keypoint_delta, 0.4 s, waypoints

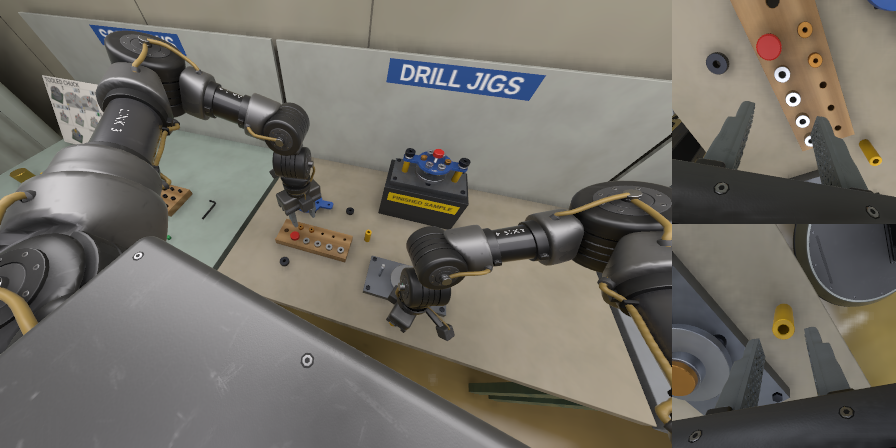R 167 620 154, 0 100 0, -61 0 -79, 36. L -98 538 414, 0 100 0, 80 0 59, 51. Base. Head 27 54. Camera 709, 0 81 59, 100 0 0

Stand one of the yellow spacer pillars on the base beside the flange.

R502549500499501500499501500 L500500500 B500500500
